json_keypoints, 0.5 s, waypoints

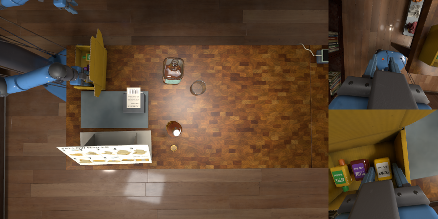R 419 -152 43, 30 -1 -95, -3 -100 0, 53. L 359 219 122, 20 -1 -98, 0 -100 1, 35. Base. Camera 845 -337 1175, 1 2 -100, 100 2 1
{"right": {"points": [383.2, -151.2, 157.8, 419.9, -115.7, 43.2, 417.7, -188.6, 43.1]}, "left": {"points": [335.0, 220.0, 239.5, 359.1, 191.6, 122.1, 359.2, 246.8, 121.8]}, "base": [0.0, 0.0, 0.000]}

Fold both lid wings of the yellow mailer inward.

{"right": {"points": [421.4, -182.1, 232.7, 440.0, -148.2, 115.2, 450.4, -207.2, 115.1]}, "left": {"points": [415.9, 264.0, 268.2, 461.2, 184.3, 186.8, 437.8, 217.2, 157.1]}, "base": [-0.1, 0.1, 0.000]}
